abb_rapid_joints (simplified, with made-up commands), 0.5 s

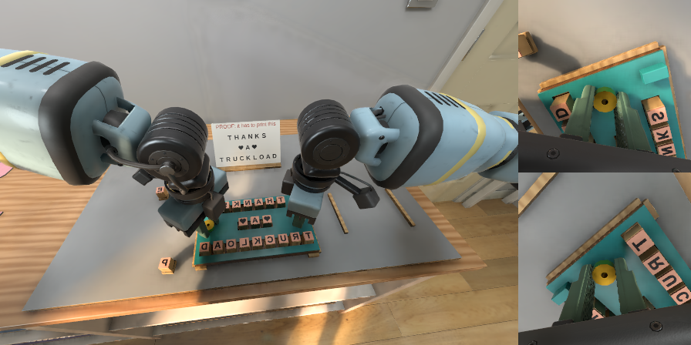R joints 124 30 -88 117 93 -92 -161, 426 -87 866, 0 0 -100, -93 37 1, 23. L joints 149 29 -114 123 -76 69 149, 404 103 867, 0 1 -100, 89 -46 -1, 22. Torso joints 322. Base. Head 0 47. Camera 220 0 1222, 68 0 -73, 0 -100 0
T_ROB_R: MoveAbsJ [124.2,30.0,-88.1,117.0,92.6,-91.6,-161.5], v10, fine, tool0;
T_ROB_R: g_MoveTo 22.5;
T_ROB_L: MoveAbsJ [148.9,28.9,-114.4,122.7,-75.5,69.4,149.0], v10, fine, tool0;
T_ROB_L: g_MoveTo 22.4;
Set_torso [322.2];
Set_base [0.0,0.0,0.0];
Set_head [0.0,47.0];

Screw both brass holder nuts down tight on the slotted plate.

T_ROB_R: MoveAbsJ [124.7,30.1,-88.8,117.3,92.6,-90.9,-102.9], v10, fine, tool0;
T_ROB_R: g_MoveTo 0.0;
T_ROB_L: MoveAbsJ [144.4,30.9,-109.6,123.3,-78.2,73.5,91.8], v40, fine, tool0;
T_ROB_L: g_MoveTo 0.0;
Set_base [0.0,-0.1,0.0];
Set_head [-0.1,47.0];
